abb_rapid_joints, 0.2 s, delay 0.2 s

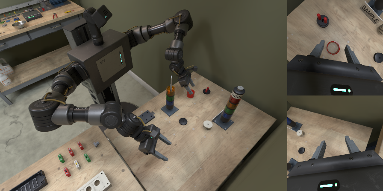R joints 116 39 -115 92 -41 -5 -57, 722 -243 188, 68 28 -68, 38 -93 0, 62. L joints 116 26 -122 116 -71 -20 16, 584 256 70, 52 18 -84, 33 -94 0, 66. Torso joints 555. Base. Camera 880 -498 862, -48 48 -73, 76 64 -8
T_ROB_R: MoveAbsJ [116.3,39.2,-114.8,92.1,-41.2,-4.9,-56.7], vmax, fine, tool0;
T_ROB_R: g_MoveTo 62.0;
T_ROB_L: MoveAbsJ [115.9,26.4,-122.4,115.9,-71.1,-19.8,16.0], vmax, fine, tool0;
T_ROB_L: g_MoveTo 65.8;
Set_torso [554.7];
Set_base [0.0,0.0,0.0];

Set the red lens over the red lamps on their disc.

T_ROB_R: MoveAbsJ [116.3,39.2,-114.8,92.1,-41.2,-5.0,-56.7], vmax, fine, tool0;
T_ROB_L: MoveAbsJ [115.6,26.3,-123.1,116.3,-70.9,-20.1,16.6], vmax, fine, tool0;
